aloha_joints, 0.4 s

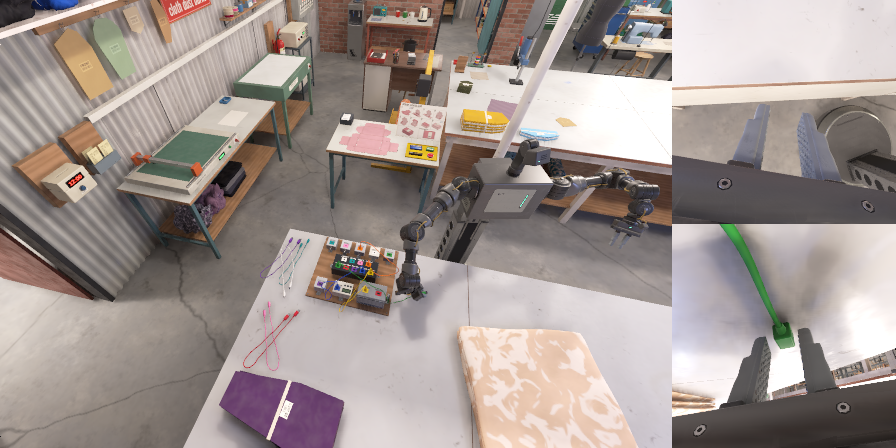R joints 75 52 -109 55 -68 52 166, 469 -441 901, -19 65 -73, -96 -28 0, 27. L joints 99 107 -74 127 -79 18 86, 335 523 1165, 46 -27 -85, -50 -87 0, 27. Torso joints 834. Base. Camera 1267 -906 2391, -66 -1 -75, -1 100 -1
[1.729, 1.871, -1.288, 2.223, -1.381, 0.305, 1.504, 0.24, 1.307, 0.900, -1.909, 0.953, -1.195, 0.903, 2.895, 0.24, 0.834, 0.000, 0.000, 0.000]

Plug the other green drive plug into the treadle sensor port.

[1.729, 1.870, -1.289, 2.221, -1.380, 0.305, 1.503, 0.24, 1.301, 0.897, -1.907, 0.948, -1.189, 0.902, 2.895, 0.00, 0.834, 0.000, 0.000, 0.000]
